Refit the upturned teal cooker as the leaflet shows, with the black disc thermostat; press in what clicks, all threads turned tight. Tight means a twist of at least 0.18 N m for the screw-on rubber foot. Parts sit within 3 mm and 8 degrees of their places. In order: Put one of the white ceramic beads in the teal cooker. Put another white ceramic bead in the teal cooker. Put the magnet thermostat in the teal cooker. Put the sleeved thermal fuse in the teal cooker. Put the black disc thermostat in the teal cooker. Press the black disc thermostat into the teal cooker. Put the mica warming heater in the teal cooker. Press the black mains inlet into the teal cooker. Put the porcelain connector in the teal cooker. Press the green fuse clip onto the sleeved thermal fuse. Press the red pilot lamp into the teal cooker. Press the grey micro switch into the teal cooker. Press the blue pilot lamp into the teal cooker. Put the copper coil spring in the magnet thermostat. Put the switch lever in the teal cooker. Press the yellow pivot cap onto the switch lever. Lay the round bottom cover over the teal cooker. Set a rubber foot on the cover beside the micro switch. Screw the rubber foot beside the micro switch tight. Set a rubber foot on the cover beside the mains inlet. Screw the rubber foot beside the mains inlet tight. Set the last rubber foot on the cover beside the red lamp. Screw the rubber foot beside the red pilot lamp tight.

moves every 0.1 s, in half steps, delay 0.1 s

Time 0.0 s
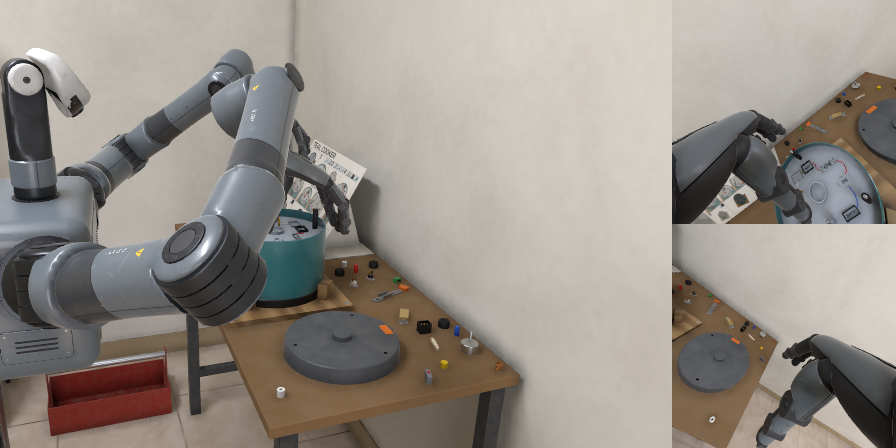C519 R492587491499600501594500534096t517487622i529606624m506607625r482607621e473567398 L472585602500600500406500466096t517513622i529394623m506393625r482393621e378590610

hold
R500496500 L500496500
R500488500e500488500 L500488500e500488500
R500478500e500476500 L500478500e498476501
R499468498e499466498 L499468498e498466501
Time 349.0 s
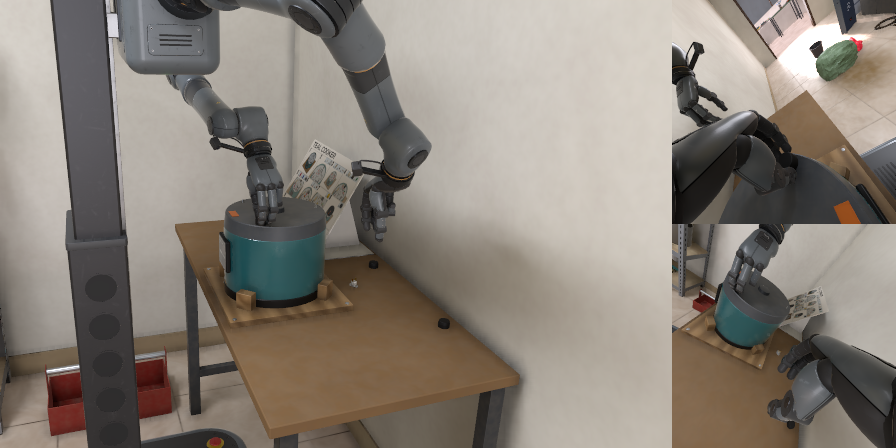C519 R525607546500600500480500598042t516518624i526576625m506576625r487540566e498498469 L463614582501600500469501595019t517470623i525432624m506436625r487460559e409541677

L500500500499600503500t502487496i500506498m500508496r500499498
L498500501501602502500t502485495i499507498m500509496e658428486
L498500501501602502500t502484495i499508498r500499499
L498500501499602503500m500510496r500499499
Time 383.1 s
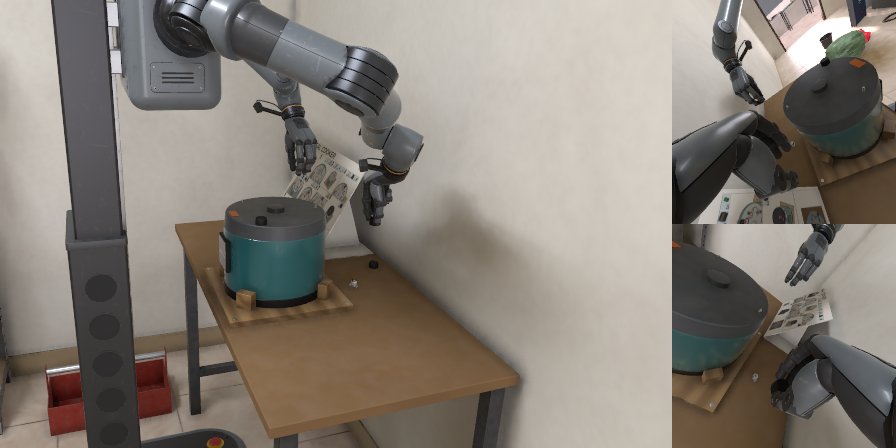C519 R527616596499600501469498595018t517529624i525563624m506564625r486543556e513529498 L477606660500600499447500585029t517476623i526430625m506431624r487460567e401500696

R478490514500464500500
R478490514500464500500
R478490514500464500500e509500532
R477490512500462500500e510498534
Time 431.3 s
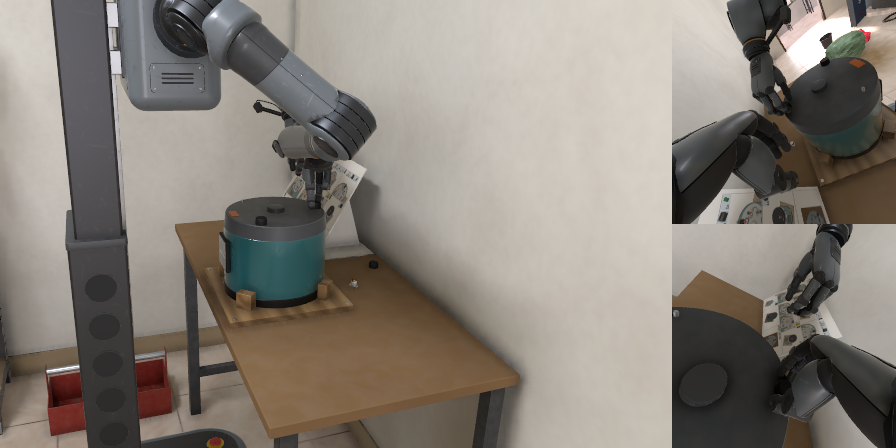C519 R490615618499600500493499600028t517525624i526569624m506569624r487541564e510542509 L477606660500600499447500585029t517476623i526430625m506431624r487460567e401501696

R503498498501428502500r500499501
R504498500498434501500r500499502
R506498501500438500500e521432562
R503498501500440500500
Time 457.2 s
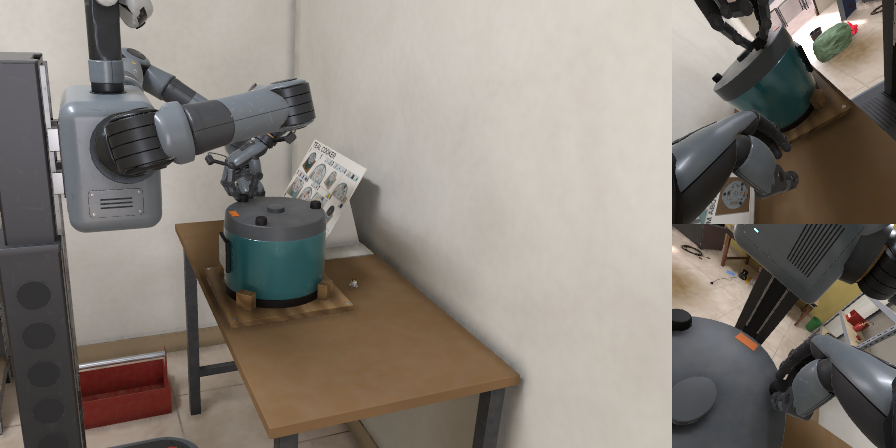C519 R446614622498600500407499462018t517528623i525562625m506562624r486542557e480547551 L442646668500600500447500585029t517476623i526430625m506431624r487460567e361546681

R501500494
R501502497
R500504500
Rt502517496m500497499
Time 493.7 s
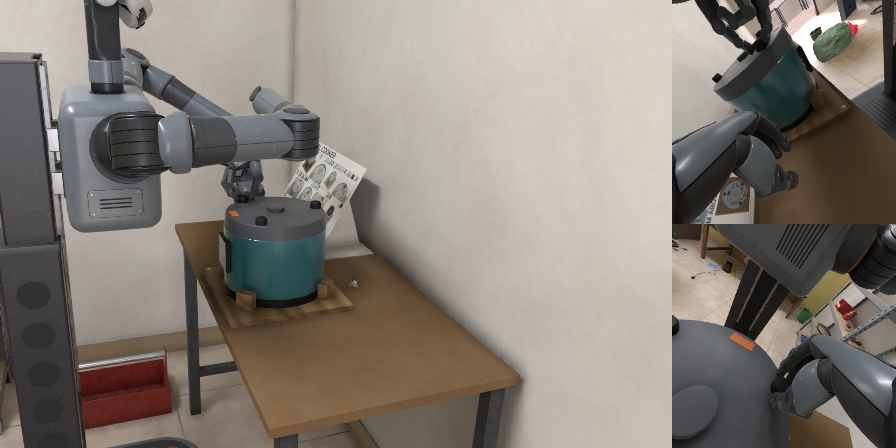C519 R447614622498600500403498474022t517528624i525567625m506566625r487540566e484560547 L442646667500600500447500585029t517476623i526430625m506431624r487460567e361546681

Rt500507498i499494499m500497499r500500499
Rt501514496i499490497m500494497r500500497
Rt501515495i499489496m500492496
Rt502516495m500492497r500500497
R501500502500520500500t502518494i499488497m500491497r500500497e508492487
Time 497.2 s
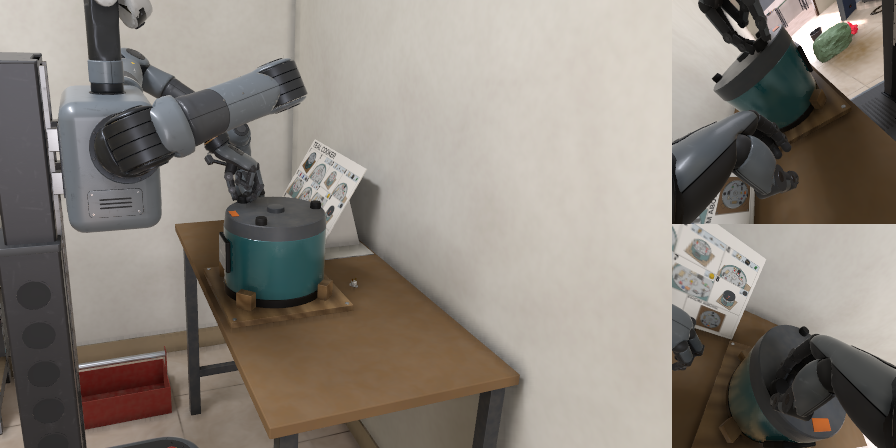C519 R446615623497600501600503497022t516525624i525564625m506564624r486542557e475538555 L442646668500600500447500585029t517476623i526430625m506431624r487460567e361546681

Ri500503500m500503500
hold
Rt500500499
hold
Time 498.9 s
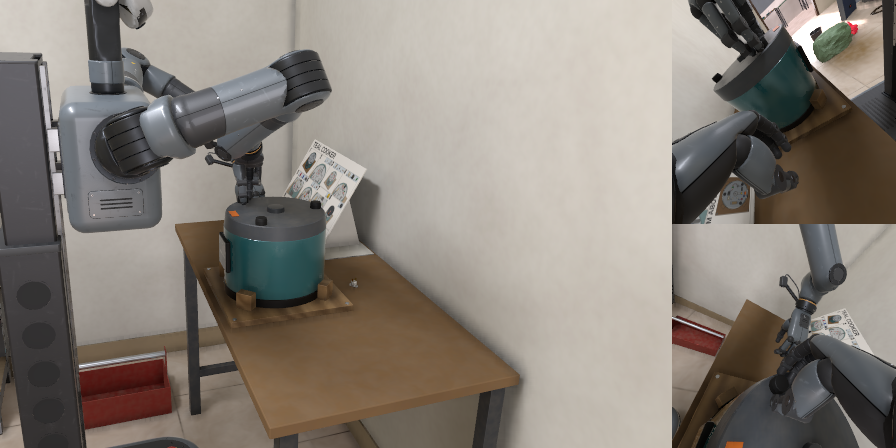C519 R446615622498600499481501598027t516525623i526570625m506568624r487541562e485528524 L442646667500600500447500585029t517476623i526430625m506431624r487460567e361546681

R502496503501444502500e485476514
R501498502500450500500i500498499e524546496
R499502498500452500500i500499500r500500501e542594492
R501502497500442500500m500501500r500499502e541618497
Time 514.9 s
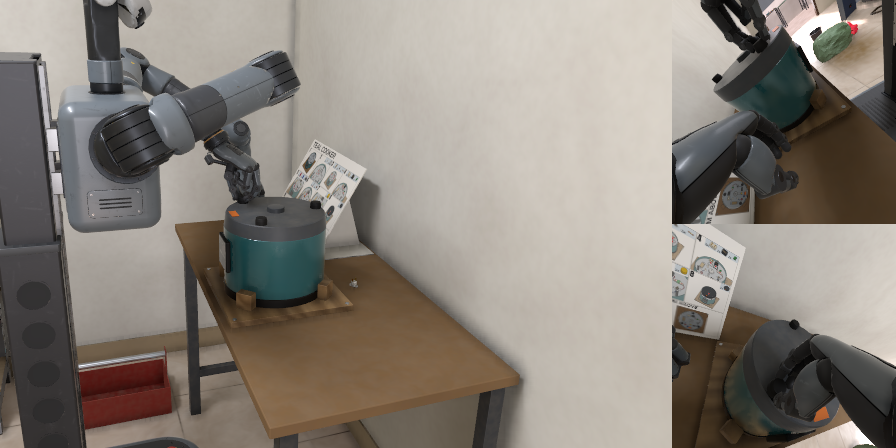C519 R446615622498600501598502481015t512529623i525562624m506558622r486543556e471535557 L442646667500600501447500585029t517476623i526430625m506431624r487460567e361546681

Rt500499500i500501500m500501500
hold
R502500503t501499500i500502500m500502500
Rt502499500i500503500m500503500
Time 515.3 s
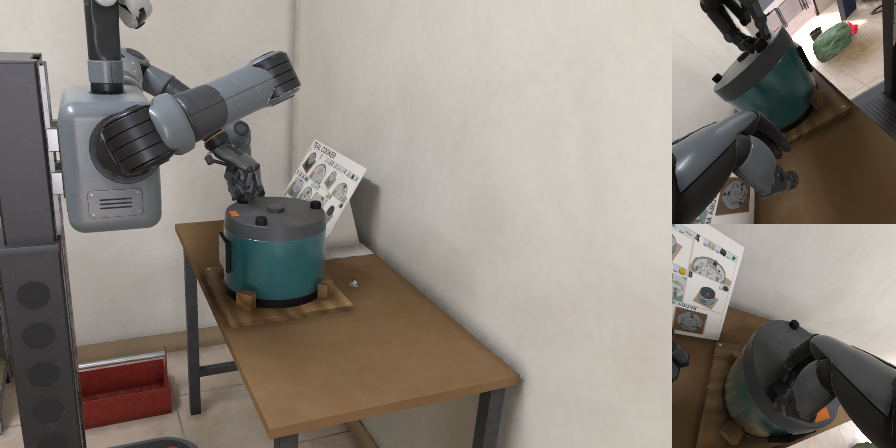C519 R446615622498600501598502480019t510526623i525563624m506560622r486543556e471536558 L442646667500600500447500585029t517476623i526430625m506431624r487460567e361546681

Rt502498500i500504500m500504500
Rt504498500m500506501r500498504
Rt506499501i500503501m500506502r500499505
R500488500t506500501m500505502r500499505e493480497
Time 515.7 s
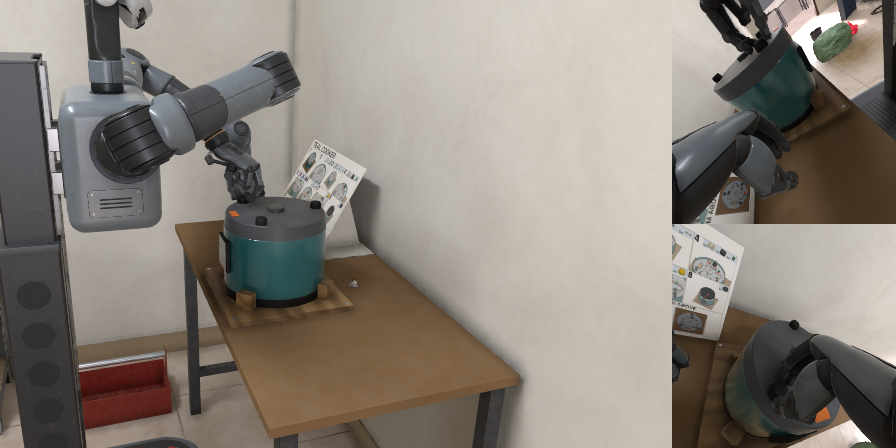C519 R446615622498600501598502480026t513523623i525567624m506565623r487541558e471536558 L442646668500600500447500585029t517476623i526430625m506431624r487460567e361546681

R500468500r500499506e484458494
R499444498t501501500r500499505e486452485
R497428499t499501500e487450480
R499430498499500503500r500500502e481444479
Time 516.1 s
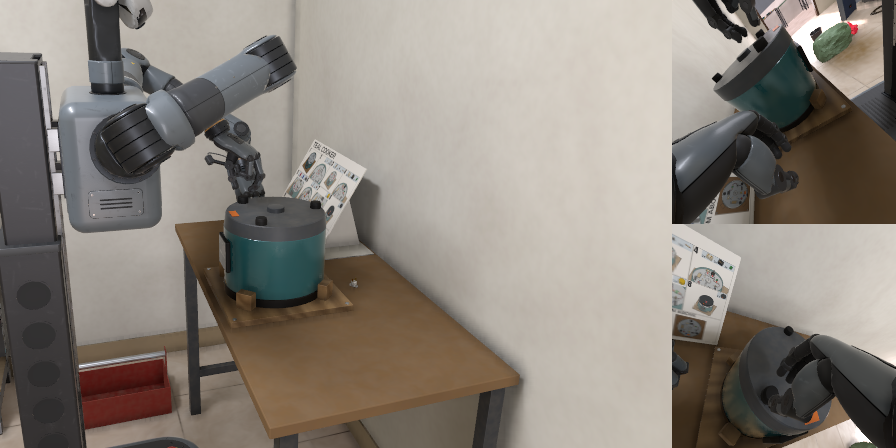C519 R446606622498600501598502480029t518523624i525569625m506568624r487540565e469529556 L442646668500600500447500585029t517476623i526430625m506431624r487460567e361546681

R500444500e484456482
R500464500
hold
R500498500m500501500
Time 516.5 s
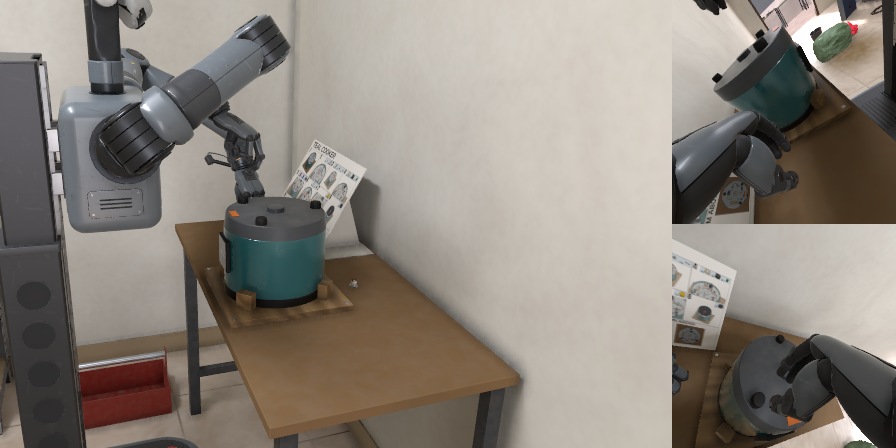C519 R446596622497600501598503480028t517524624i525569625m506568624r487540567e466520552 L442646668500600500447500585029t517476623i526430625m506431624r487460567e361546681

hold
Ri500501500m500501500
R500502500500490500500t500496500i500504500m500504500
R500508500500474500500
R500512500500466500500t500497500
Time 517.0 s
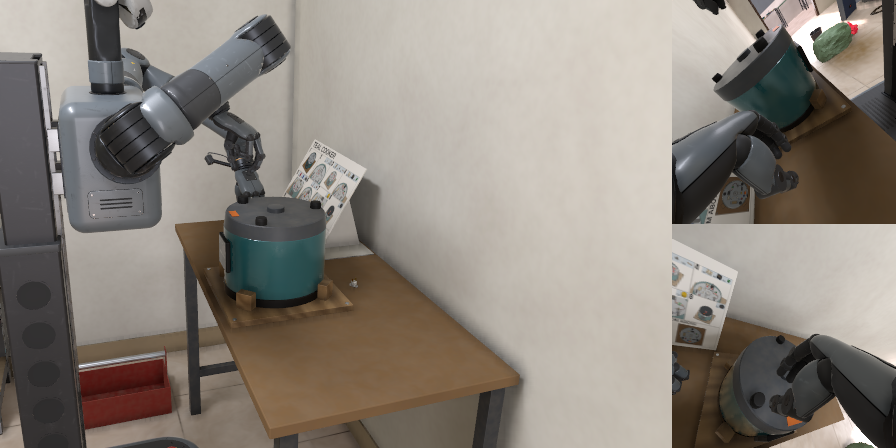C519 R446596622497600501599503483030t517523624i526570625m506570624r487540567e466520552 L442646668500600500447500585029t517476623i526430625m506431624r487460567e361546681

R499516498500464500500
R499518498502464499500
R498520501502464499500
R500522500500464500500
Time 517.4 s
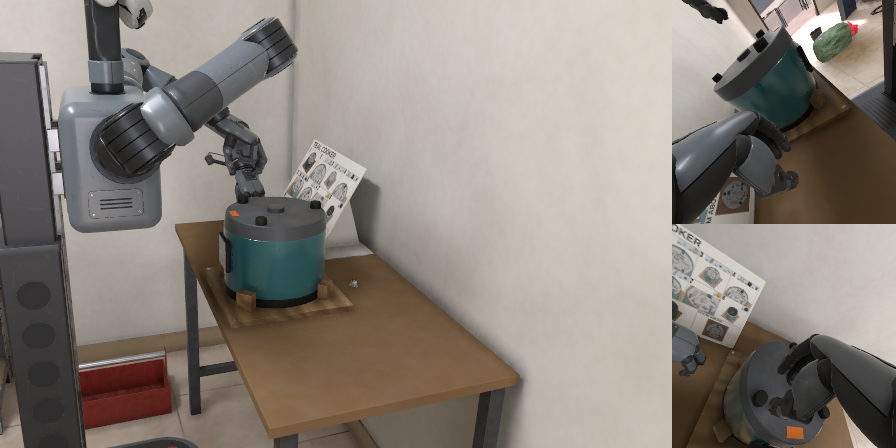C519 R446599622497600501599502510036t517521624i526573625m506573624r487540567e470521548 L442646667500600500447500585029t517476623i526430625m506431624r487460567e361546681

R499524498500464500500
R500522500500464500500e517504479
R500524500500464500500e517504479
R499522498501464502500e519510478
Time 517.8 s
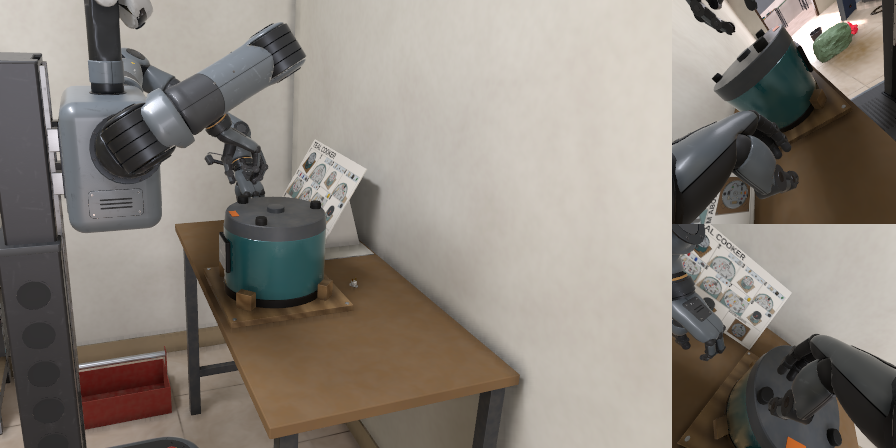C519 R446604623498600501593502537036t517521624i526573625m506573624r487540567e474523544 L442646668500600500447500585029t517476623i526430625m506431624r487460567e361546681

R497522499501464502500e518512476
R500520500500464500500
R500520500500464500500
R500520500500476500500
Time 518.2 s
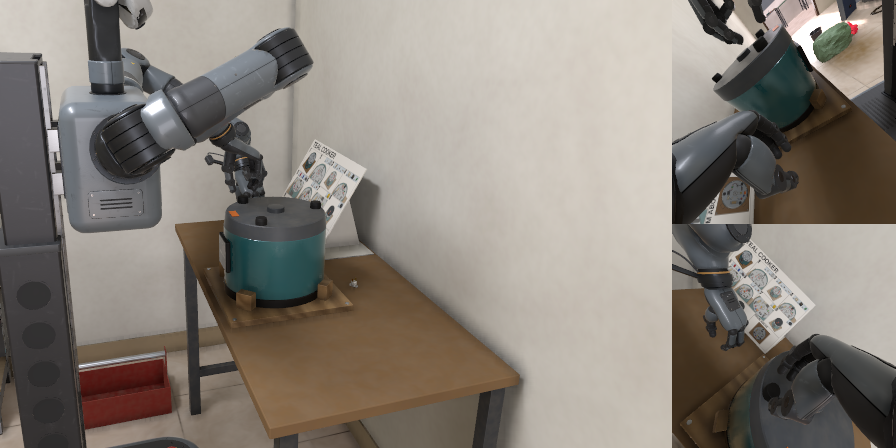C519 R445609623497600500579502562036t517521624i526573625m506573624r487540567e478525539 L442646667500600500447500585029t517476623i526430625m506431624r487460567e361546681

R499524498500490500500
R500522500
R500518500
R500510500
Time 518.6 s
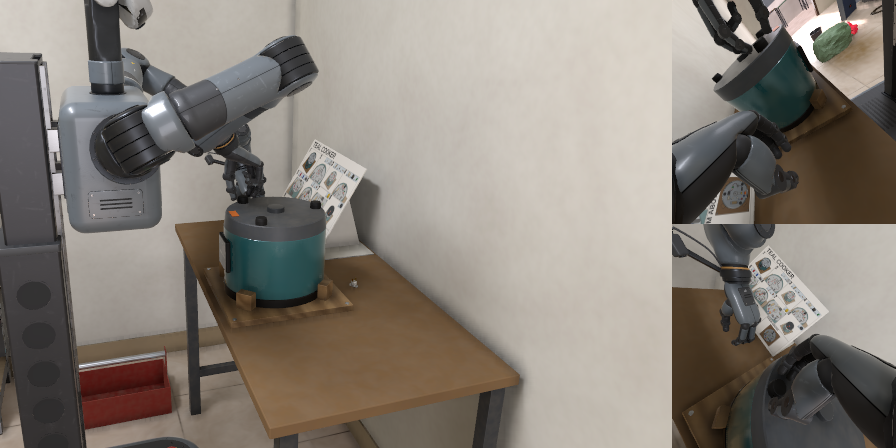C519 R445614623497600500571502570036t517521624i526573625m506573624r487540567e480528538 L442646668500600500447500585029t517476623i526430625m506431624r487460567e361546681

hold
hold
Rt500505500i500495500m500496500
Rt500511500i499490500m500491500
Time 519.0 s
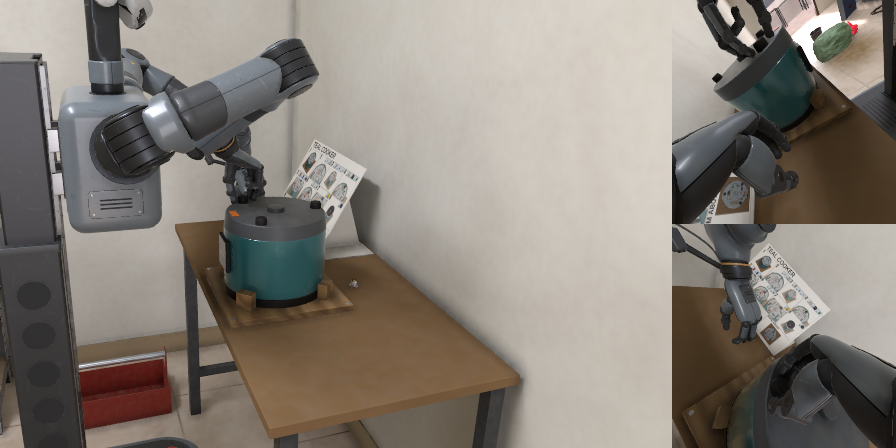C519 R445615623497600501571502570036t517521624i526572625m506573624r487540567e480529539 L442646667500600500447500585029t517476623i526430625m506431624r487460567e361546681

Rt500504500i500496500m500497500
Rt501512497i500494498m500495498r500500499
Rt503524492i499489496m500491496r500500497
Rt505536484i499483493m500484493
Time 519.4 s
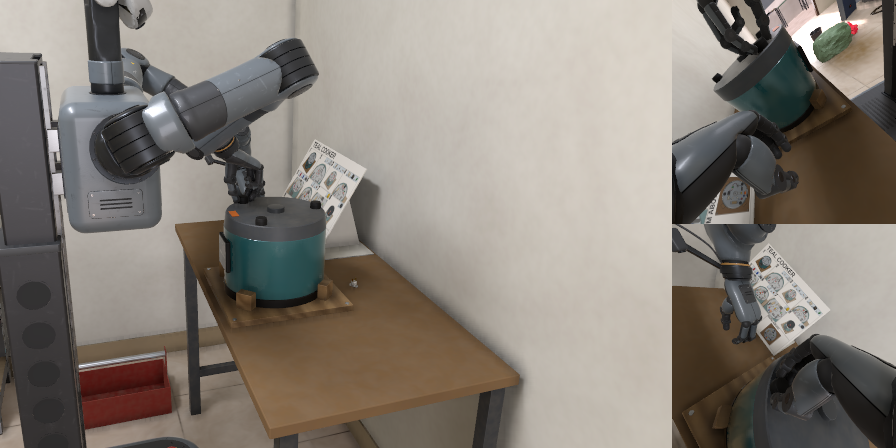C519 R445615622497600500571502570019t517529623i525565624m506564623r487540565e480529539 L442646667500600500447500585029t517476623i526430625m506431624r487460567e361546681

Ri499483494m500487495r500500497
Rt505534485i499482494m500486495r500500497
R503500501m500485494r500500497
Rr500500497
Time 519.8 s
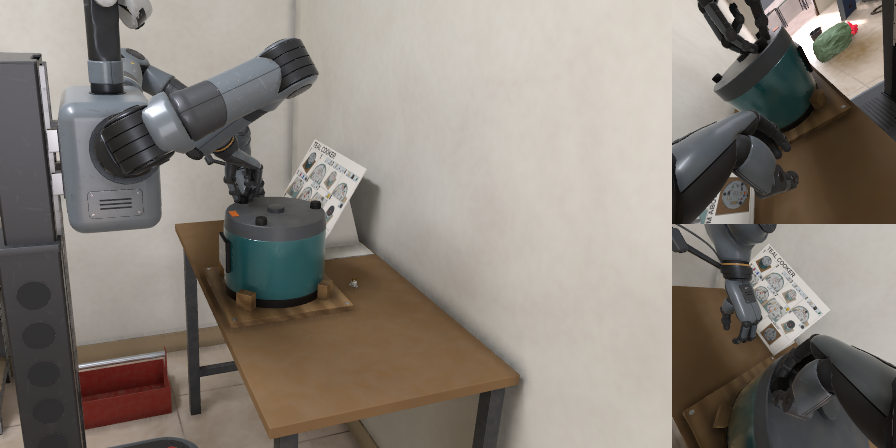C519 R445615622497600501571501570017t516531623i525564624m506564623r487540562e480529539 L442646667500600500447500585029t517476623i526430625m506431624r487460567e361546681

Rr500500497
R503500501500508500500
R503500501500534500500r500501498e485496529
R503502501500558500500
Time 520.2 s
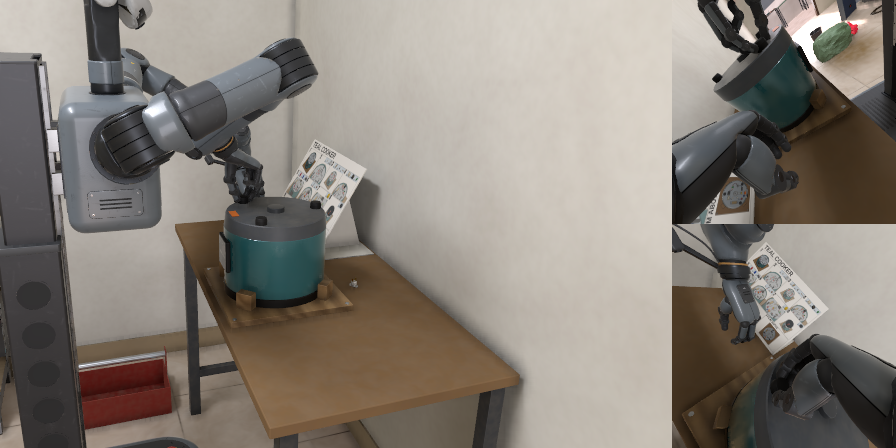C519 R445615623497600501578502562017t515530623i525564624m506564624r487541558e479528542 L442646667500600500447500585029t517476623i526430625m506431624r487460567e361546681

R504502500500570500500
R503500498500562500500t510534485r500501499e474506545
R503502498500534500500
R502502499500512500500
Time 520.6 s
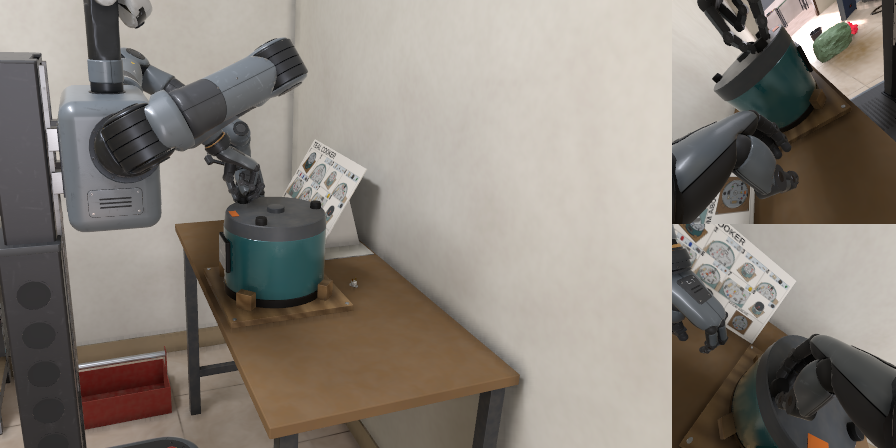C519 R445615623498600501596502528016t510531622i525563624m506563623r487542557e475529549 L442646668500600500447500585029t517476623i526430625m506431624r487460567e361546681

Rt514534485r500501499
hold
R502502499498508501500t515535484
R502502499498524501500
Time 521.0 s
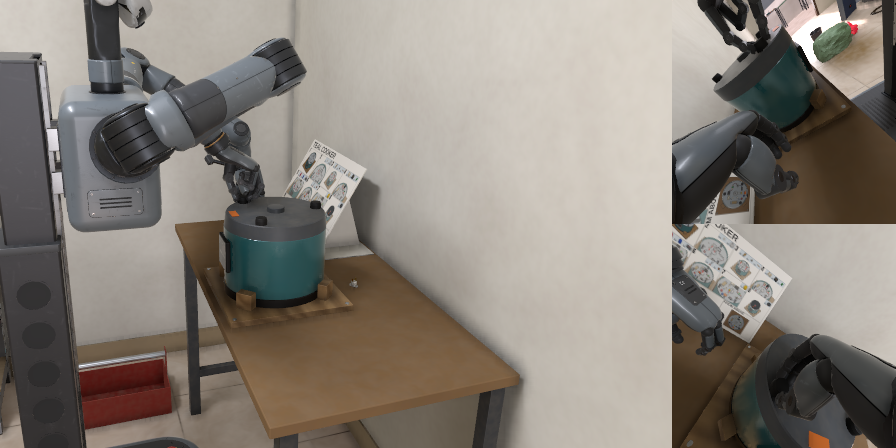C519 R445615623498600501597502524016t511531622i525563624m506563623r486543556e474530551 L442646667500600500447500585029t517476623i526430625m506431624r487460567e361546681

R502502499500534500500
R500502500500524500500t515534484m500488494
hold
R502502499
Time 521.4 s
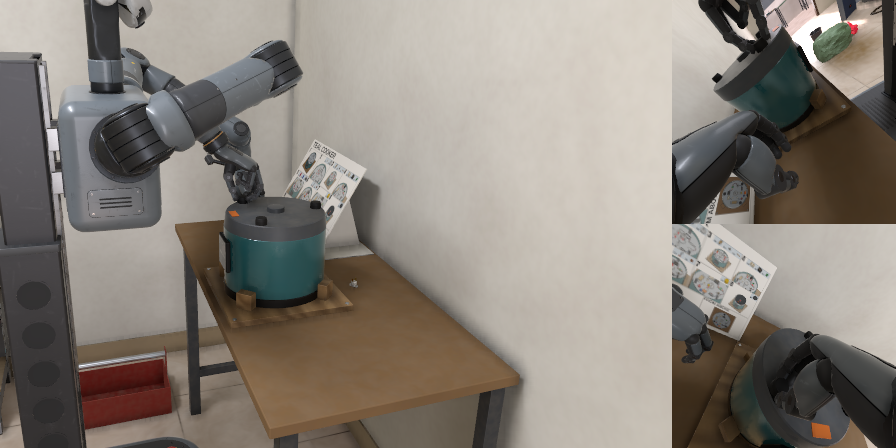C519 R445615623498600501600502509016t514531623i525564624m506563623r486543556e472531554 L442646668500600500447500585029t517476623i526430625m506431624r487460567e361546681

hold
Rt508523492i499489496m500491496
Rt502506499i500497499m500498499
Rt499499500i500501500m500501500
Rt500499500i500501500m500501500
Rt500499499i500502500m500502500
Rt501499500i500502500m500503500
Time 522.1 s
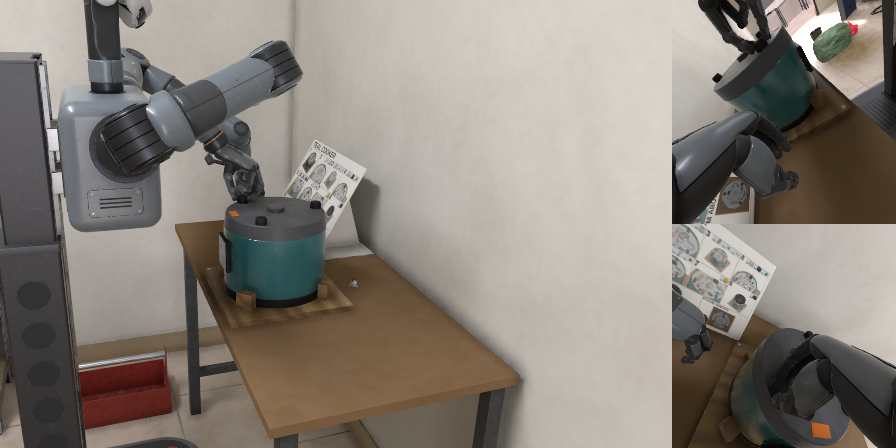C519 R445615623498600501600502508021t514528623i525566624m506565623r486543556e472531554 L442646668500600500447500585029t517476623i526430625m506431624r487460567e361546681

Rt501493500i501507500m500507500r500499502
Rt502492501i501507501m500505501r500499505
Ri500504500r500500506
Rt501498500m500501501r500499505
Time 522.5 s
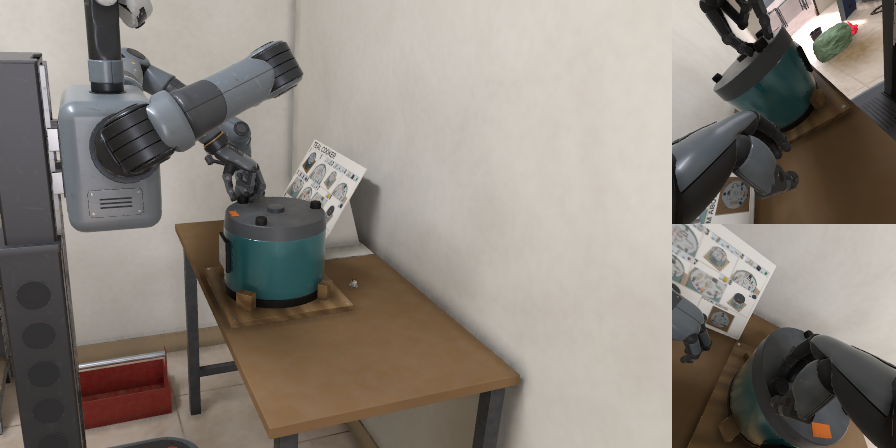C519 R445615622498600501600502508032t515522623i526572625m506571624r487542558e472531554 L442646667500600500447500585029t517476623i526430625m506431624r487460567e361546681

Rt501501500i500499500r500499505
hold
Rr500499503
hold
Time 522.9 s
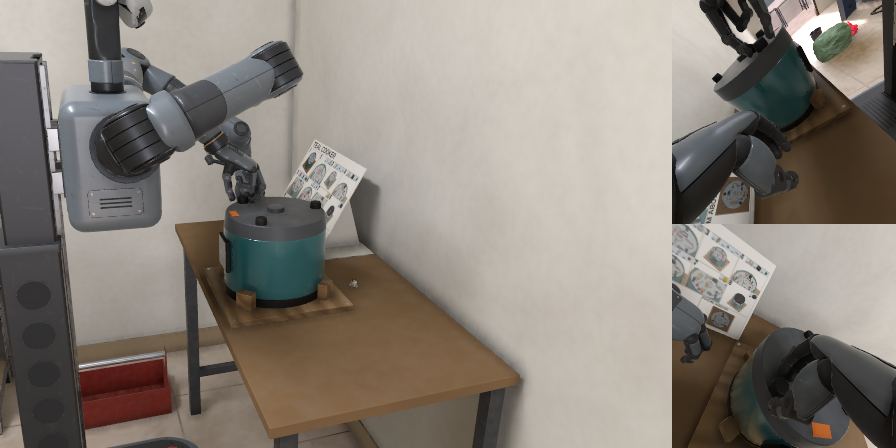C519 R445615622498600501600502508034t517521623i526572625m506572625r487541566e472531554 L442646668500600500447500585029t517476623i526430625m506431624r487460567e361546681

hold
R500492500t500496500i500504500m500504500
R500482500t500490500i501510500m500510500
R500472500t500490500i501510500m500510500
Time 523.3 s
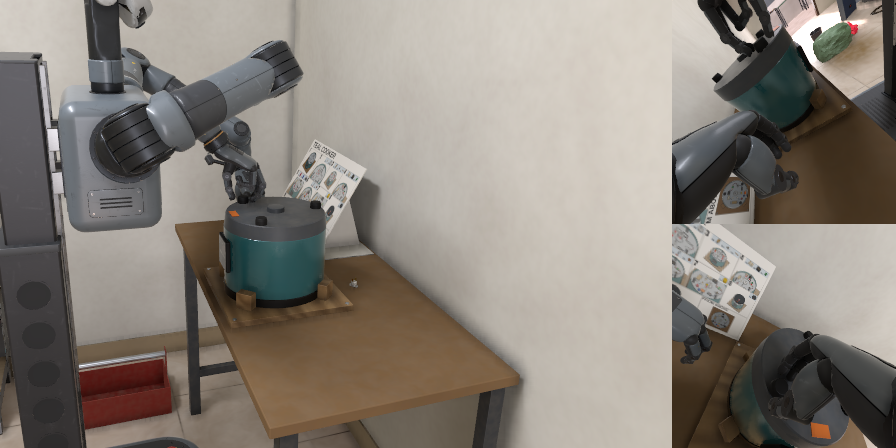C519 R445614623498600501600502508042t517517623i526576625m506576625r487540567e472530553 L442646668500600500447500585029t517476623i526430625m506431624r487460567e361546681

R500462500m500507500e497480488
R499454498e496476486
R497448499e497476485
R497450499e499480487
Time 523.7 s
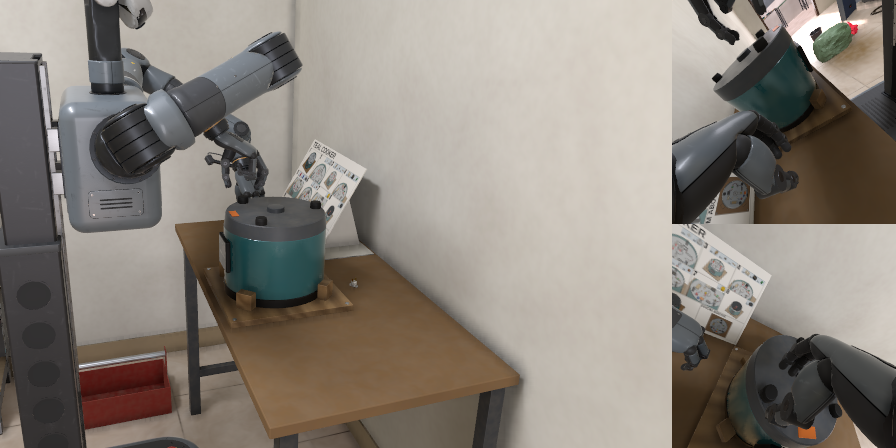C519 R445604623498600501600502508055t517511623i527583625m506583625r487540567e472525550 L442646668500600500447500585029t517476623i526430625m506431624r487460567e361546681

R500456500e497482488
R500464500
R498474501
R500488500
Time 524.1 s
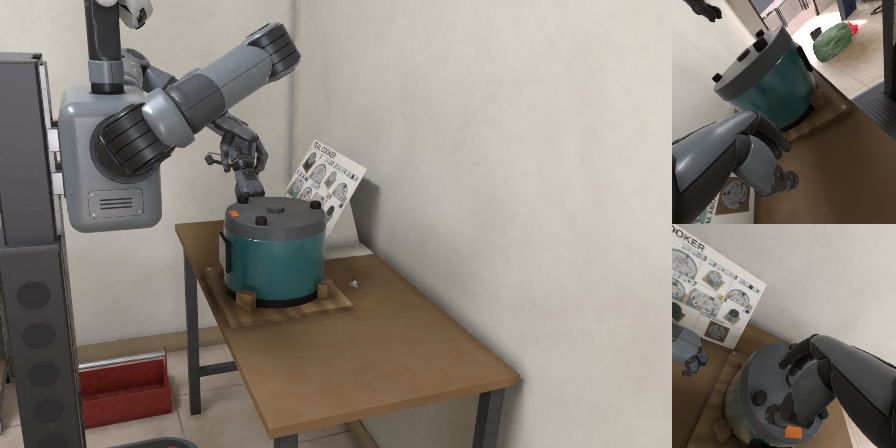C519 R445596623498600501600502508056t517511623i527583625m506583625r487540567e471522548 L442646668500600500447500585029t517476623i526430625m506431624r487460567e361546681

hold
hold
hold
hold
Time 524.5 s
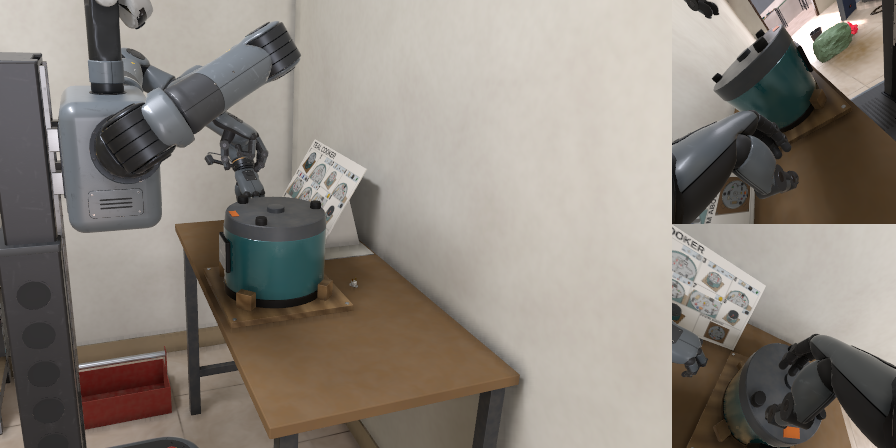C519 R445595623498600501600502508056t517511623i527583625m506583625r487540567e471522548 L442646668500600500447500585029t517476623i526430625m506431624r487460567e361546681

hold
hold
hold
hold
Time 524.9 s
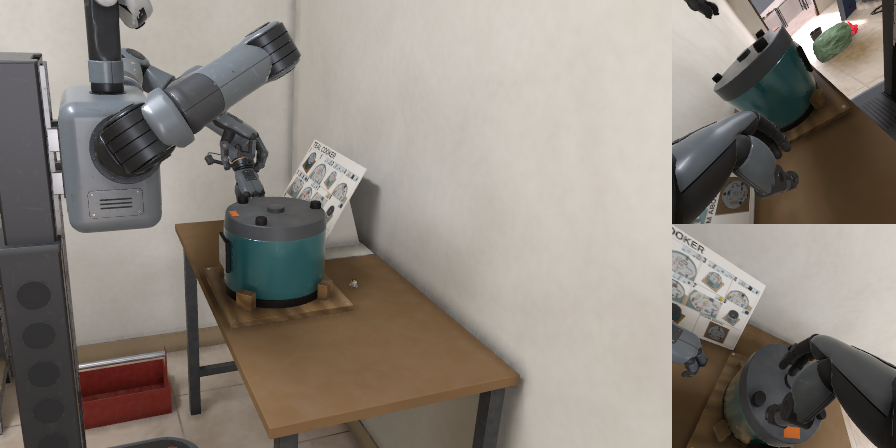C519 R445595623498600501600502508056t517511623i527583625m506583625r487540567e471522548 L442646668500600500447500585029t517476623i526430625m506431624r487460567e361546681

done
